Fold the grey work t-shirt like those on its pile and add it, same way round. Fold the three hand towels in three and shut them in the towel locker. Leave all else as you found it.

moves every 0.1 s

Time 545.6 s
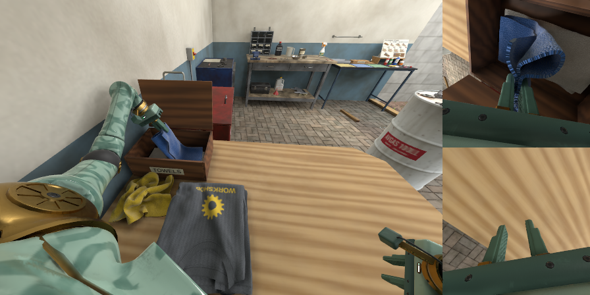C541 R600615267517595525553469579031e623561189 L433601395547588512412546509008e413577321 E534540

L484524501502500509500
L495508500
hold
hold
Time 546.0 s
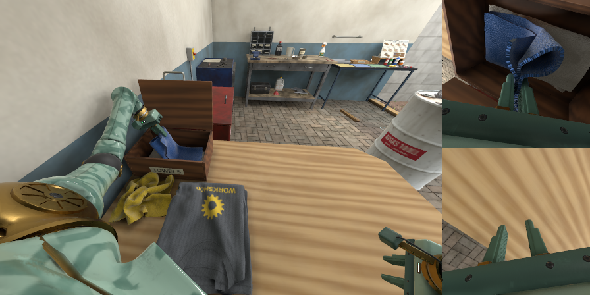C541 R600615267518595525553469579031e623561189 L431605395542590513409541510008e413580320 E534540

L500500500500500501500
hold
hold
L490511500501500504500
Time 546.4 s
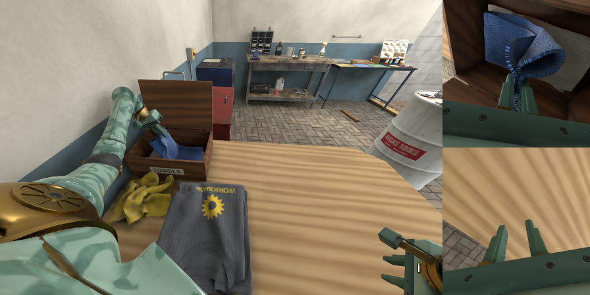C541 R600615267518595525553469579031e623561189 L430606395541590513409540510008e413580320 E534540

L480524501501500508500
L477528502501500510500
L478526502501499510500
L481523501501499509500
